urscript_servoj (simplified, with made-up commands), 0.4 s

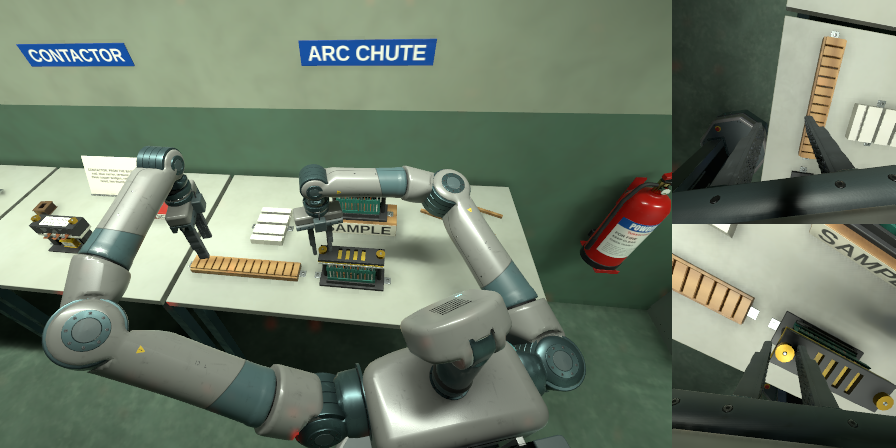R joints 110 -7 -83 77 -72 98 -96, 520 177 149, 0 0 -100, 3 -100 0, 35. L joints -17 128 34 89 126 -101 -70, 498 483 278, 0 0 -100, 100 0 0, 60. Torso joints 565. Base. Camera -109 203 923, 68 -8 -73, -18 -98 -6
right: servoj([1.9213, -0.1209, -1.4449, 1.3402, -1.2484, 1.7168, -1.6669])
right: rq_move(184)
left: servoj([-0.2983, 2.2299, 0.5984, 1.5617, 2.2027, -1.7589, -1.2235])
left: rq_move(136)
set_torso([0.565])
set_base([0.000, 0.000, 0.0000])

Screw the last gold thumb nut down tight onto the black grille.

right: servoj([1.8804, -0.1319, -1.3896, 1.3362, -1.3037, 1.7717, -2.2849])
right: rq_move(216)
set_base([0.000, 0.000, 0.0002])
